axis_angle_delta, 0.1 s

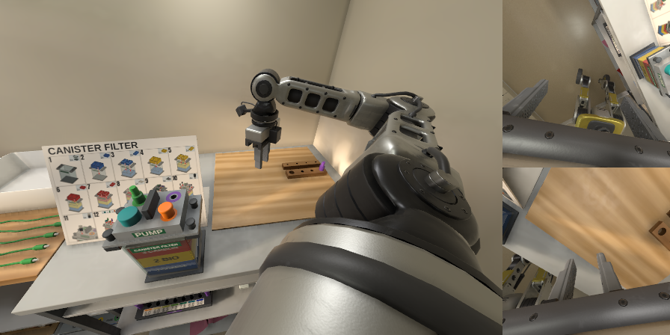R 306 -422 210, 0 1 -100, 9 -100 -1, 32. L 362 178 418, 0 0 -100, 0 -100 0, 110. Base. Head -54 38. Camera 91 -70 506, 46 -64 -61, -81 -59 0

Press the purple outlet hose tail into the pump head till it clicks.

right position: -1.8 -5.6 -1.5; rotation: -0.03 0.04 -1.00 9.0
left position: 0.0 0.0 0.0
base: 0.0 0.0 0.0
head: 0.1 0.0
